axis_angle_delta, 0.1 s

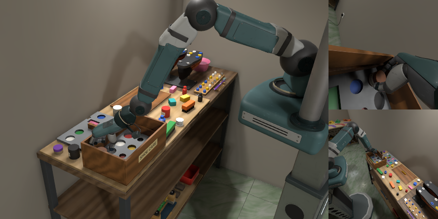R 514 443 75, 17 4 -98, 64 76 14, 22, tips 16 21 124, 16 72 125, 6 44 63. Base. Camera -247 961 774, 58 -65 -50, -73 -69 4

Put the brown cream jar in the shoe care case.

position: 0.1 0.1 -0.6; gripper: 0.7; thumb: 0.1 1.6 -0.3; index: 0.2 -1.5 -0.3; middle: 0.0 0.0 0.0
